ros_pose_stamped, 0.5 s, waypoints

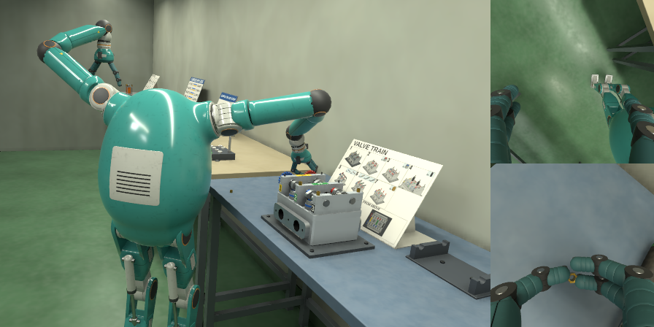R 389 -526 915, 37 -29 -88, -26 -95 20, 2, tips 0 -11 130, 12 6 130, -12 10 131. L 337 430 1255, 0 0 -100, 0 -100 0, 126, tips 0 75 145, 12 -74 147, -12 -74 147. Base. Camera -1420 -598 1400, 95 19 -24, 21 -98 7
right_pose: {position: {x: 0.3893, y: -0.5262, z: 0.9148}, orientation: {x: 0.965, y: -0.107, z: 0.205, w: 0.125}}
right_gripper: {position: 0.0021}
right_thumb: {thumb_x: 0.0000, thumb_y: -0.0112, thumb_z: 0.1296}
right_index: {index_x: 0.0115, index_y: 0.0061, index_z: 0.1298}
right_middle: {middle_x: -0.0115, middle_y: 0.0097, middle_z: 0.1308}
left_pose: {position: {x: 0.3370, y: 0.4295, z: 1.2554}, orientation: {x: 1.000, y: 0.000, z: 0.001, w: 0.001}}
left_gripper: {position: 0.1261}
left_thumb: {thumb_x: 0.0000, thumb_y: 0.0751, thumb_z: 0.1455}
left_index: {index_x: 0.0115, index_y: -0.0740, index_z: 0.1465}
left_middle: {middle_x: -0.0115, middle_y: -0.0740, middle_z: 0.1465}
base: {forward: 0.0000, left: 0.0000, turn_left: 0.000}

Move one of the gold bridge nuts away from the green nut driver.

right_pose: {position: {x: 0.3996, y: -0.3936, z: 0.8910}, orientation: {x: 0.961, y: 0.143, z: 0.227, w: 0.067}}
right_gripper: {position: 0.0009}
right_thumb: {thumb_x: 0.0000, thumb_y: -0.0087, thumb_z: 0.1281}
right_index: {index_x: 0.0115, index_y: 0.0059, index_z: 0.1298}
right_middle: {middle_x: -0.0115, middle_y: 0.0076, middle_z: 0.1305}
left_pose: {position: {x: 0.3371, y: 0.4295, z: 1.2554}, orientation: {x: 1.000, y: 0.000, z: 0.001, w: 0.001}}
base: {forward: -0.0001, left: 0.0000, turn_left: 0.000}
